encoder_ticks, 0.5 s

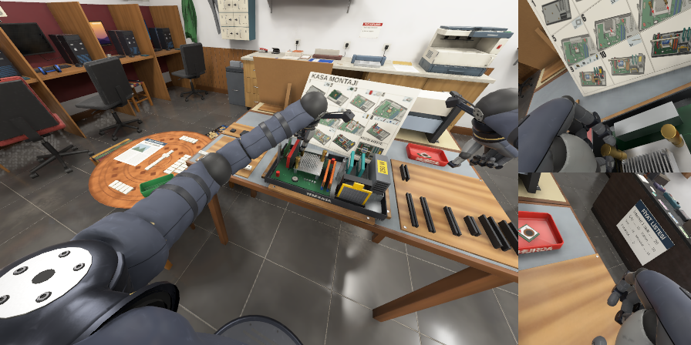R joints 98 24 -95 42 -119 84 -106, 747 -343 921, 0 1 -100, 56 -83 0, 25, tips 17 19 106, 16 75 108, 6 44 74, -10 40 66, -21 39 60. L joints 71 15 -50 74 27 -95 52, 698 124 889, 1 1 -100, -96 -28 -1, 1, tips 9 -36 124, 22 -57 125, 7 -45 69, -10 -42 62, -21 -41 56. Torso joints 545. Base. Camera 125 36 1263, 66 32 -68, 44 -90 0
3167,2324,970,2529,693,3005,844,25,17,19,106,16,75,108,6,44,74,-10,40,66,-21,39,60,2858,2217,1485,2889,2353,963,2636,1,9,-36,124,22,-57,125,7,-45,69,-10,-42,62,-21,-41,56,545,0,0,2048

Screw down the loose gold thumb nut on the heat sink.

3167,2324,970,2529,693,3005,844,25,17,19,106,16,75,108,6,44,74,-10,41,65,-21,39,60,2858,2217,1485,2889,2352,964,2635,1,2,-36,124,29,-58,125,7,-45,68,-10,-42,61,-21,-41,55,545,0,0,2048
